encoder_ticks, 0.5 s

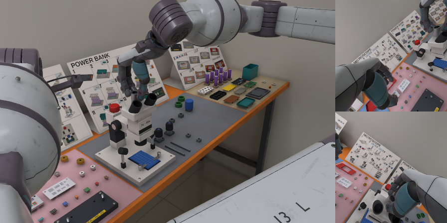R joints 117 17 -83 107 48 -96 84, 718 133 262, 6 -2 -100, 100 -1 6, 22, tips 21 38 153, 30 81 154, 5 79 154. L joints 97 75 -64 107 79 -60 12, 726 420 224, 0 0 -100, -94 33 0, 42, tips 21 -27 153, 30 -89 155, 6 -89 154. Torso joints 407. Base. Camera 129 645 608, 59 -66 -47, -75 -66 -2
3374,2246,1106,3260,2599,960,3007,22,21,38,153,30,81,154,5,79,154,3155,2905,1323,3263,2943,1367,2188,42,21,-27,153,30,-89,155,6,-89,154,407,0,0,2048

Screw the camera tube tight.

3377,2353,1108,3244,2821,1333,2396,25,21,35,153,30,82,154,5,80,154,3155,2904,1323,3263,2943,1367,2188,42,21,-27,153,30,-89,155,6,-89,154,407,0,0,2048
